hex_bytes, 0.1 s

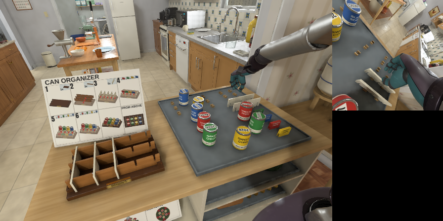R 356 412 779, 15 99 8, -44 0 90, 21, tips 15 29 125, 21 65 126, 4 65 126, -13 65 121, -28 67 109. Base. Camera 528, -3 57 82, 100 5 0

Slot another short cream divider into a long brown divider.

8117FC86A800800800C74800800800800800800800800800800800800800800800800800800
